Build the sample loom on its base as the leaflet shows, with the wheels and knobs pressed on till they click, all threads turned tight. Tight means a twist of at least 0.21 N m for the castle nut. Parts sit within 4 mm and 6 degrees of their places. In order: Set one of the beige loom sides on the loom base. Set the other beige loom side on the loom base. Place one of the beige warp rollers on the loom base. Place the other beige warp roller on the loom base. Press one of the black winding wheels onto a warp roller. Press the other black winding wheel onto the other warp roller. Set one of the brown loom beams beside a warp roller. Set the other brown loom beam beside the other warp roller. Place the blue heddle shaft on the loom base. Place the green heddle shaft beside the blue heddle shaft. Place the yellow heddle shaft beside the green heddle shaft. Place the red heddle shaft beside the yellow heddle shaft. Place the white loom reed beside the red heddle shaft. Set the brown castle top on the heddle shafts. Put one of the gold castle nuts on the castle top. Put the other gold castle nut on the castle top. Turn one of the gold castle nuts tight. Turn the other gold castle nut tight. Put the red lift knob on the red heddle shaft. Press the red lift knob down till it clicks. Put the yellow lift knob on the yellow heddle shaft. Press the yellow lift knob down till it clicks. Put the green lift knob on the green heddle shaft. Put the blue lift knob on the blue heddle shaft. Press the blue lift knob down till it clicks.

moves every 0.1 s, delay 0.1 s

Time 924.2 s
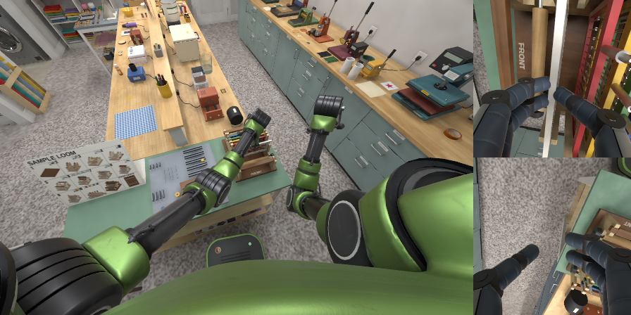C558 R594643378506598517426515434030t500476646i512523647m488523647e562647294 L522679381506599487470515594001t500509644i512491646m488491646e480623297

hold
hold
L499505498503500501500
L499511497506500502500
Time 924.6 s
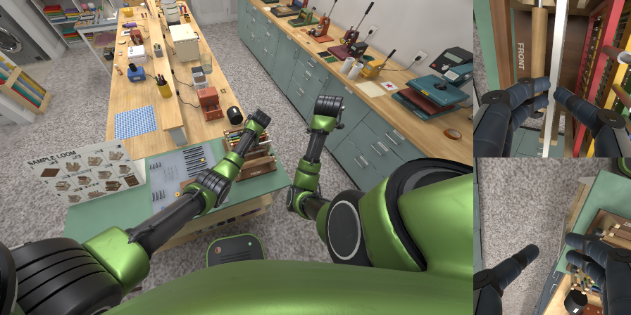C558 R594643378506598517426515434030t500476646i512523647m488523647e562647294 L522679381506599487470514594001t500509644i512491646m488491646e480624297

L499515496509500503500
L500514497511500503500
L500510497509500503500
hold
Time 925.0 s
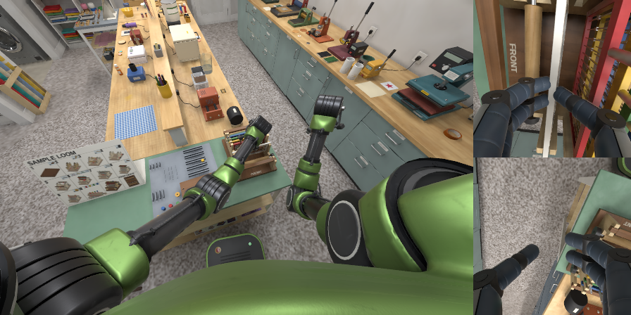C558 R594643378506598517426515434030t500476646i512523647m488523647e562647294 L522684381503600496469505595001t500509644i512491646m488491646e480627294

hold
hold
hold
Lt500479489i500519490m500519491
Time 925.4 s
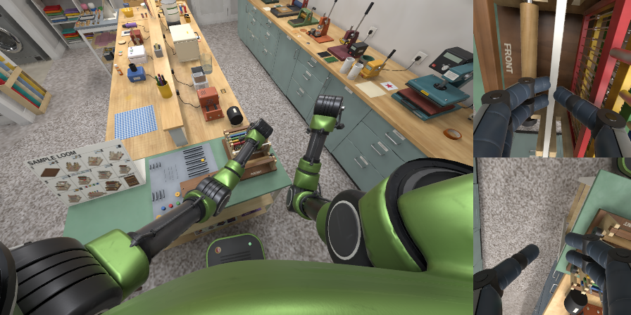C558 R594643378506598517426515434030t500476646i512523647m488523647e562647294 L523684381501600499469501595001t500510644i512491646m488491646e480629292

Lt500493497i500507497m500507497
Lt500501500i500499500m500499500
Lt500502500i500498500m500498500
L499499499i500498500m500498500
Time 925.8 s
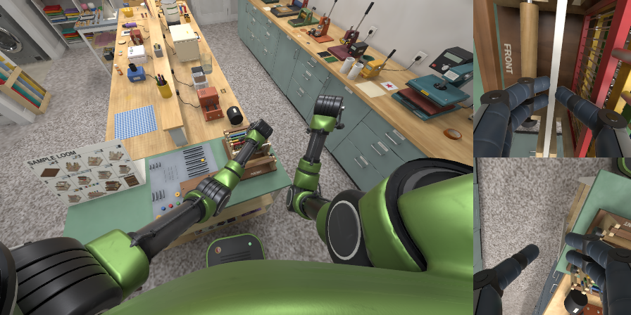C558 R594643378506598517426515434030t500476646i512523647m488523647e562647294 L523685381501600499469501595005t500512645i512490646m488490646e480629292

hold
hold
hold
L499493499t500509500i500492500m500491500
L498486497t500521500i500483500m500482500
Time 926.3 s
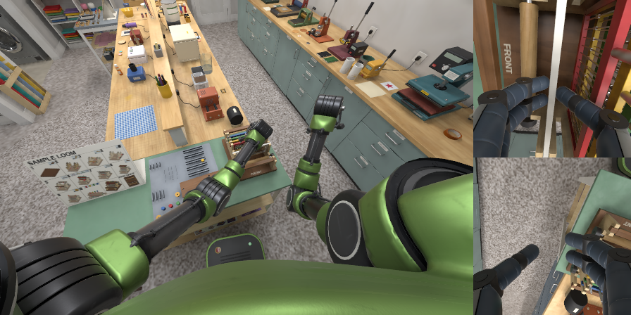C558 R594643378506598517426515434030t500476646i512523647m488523647e562647294 L523685381501600499469501595007t500513645i512488646m488488646e480629292

L497481492502502500500t500528500i500475500m500475500
L494481484504505501500t500534500i500472501m500472501
L488484475505507502500t500539497i500471500m500471500
L481487469506507503500t500539496i500477500m500477500
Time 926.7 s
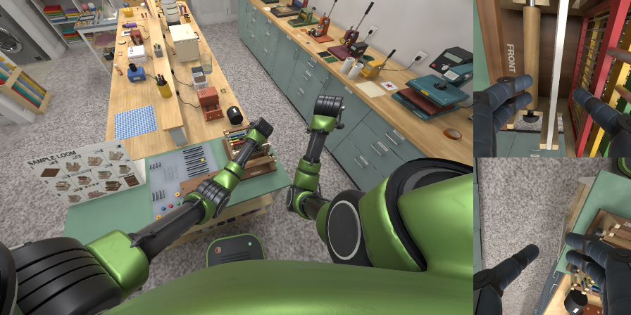C558 R594643378506598517426515434030t500476646i512523647m488523647e562647294 L522680380501600501471500596055t500537645i512465647m488465647e479631290

L472491467505506503500t500534494m500486499
L466494467t500525494
L462498468502502502500t500497501
L460500469501501502500t500484505
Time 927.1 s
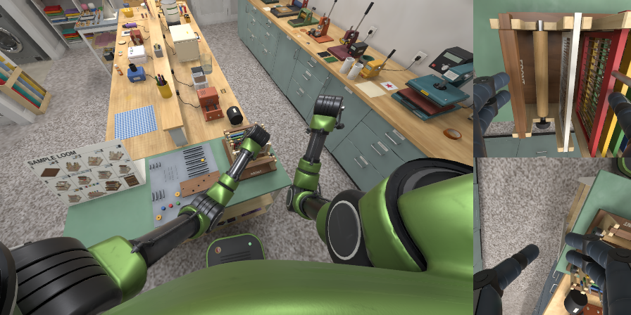C558 R593643378506598517426515434030t500476646i512523647m488523647e562647294 L516677371499600506477494597117t500577640i512443647m488443647e473640280

L458503471t500482505i500499500
L457506473499499501500
L457509476
L457512478498498500500
